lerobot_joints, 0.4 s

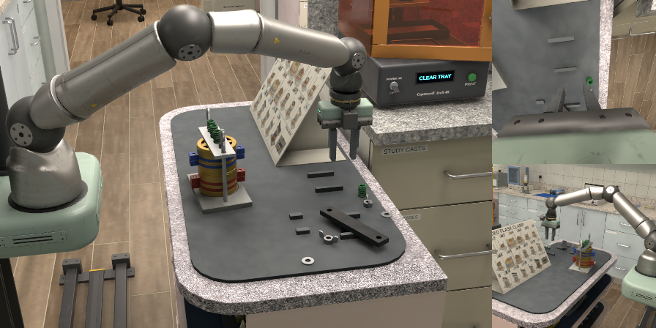R joints 24 55 44 69 -37 70 -70, 683 -14 110, -1 0 -100, 100 -1 -1, 35. Torso joints 482. Base. Camera 283 -1300 741, 13 89 -44, 99 -15 -3
{"j1.pos": 24.2, "j2.pos": 54.9, "j3.pos": 44.2, "j4.pos": 69.2, "j5.pos": -37.3, "j6.pos": 70.2, "j7.pos": -69.8, "grip.pos": 32, "t1.pos": 481.8, "forward.pos": 0.0, "left.pos": 0.0, "turn_left.pos": 0.0}

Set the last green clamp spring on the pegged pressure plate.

{"j1.pos": 20.3, "j2.pos": 63.3, "j3.pos": 42.1, "j4.pos": 55.2, "j5.pos": -38.8, "j6.pos": 73.3, "j7.pos": -72.8, "grip.pos": 32, "t1.pos": 482.0, "forward.pos": 0.0, "left.pos": -0.1, "turn_left.pos": 0.0}
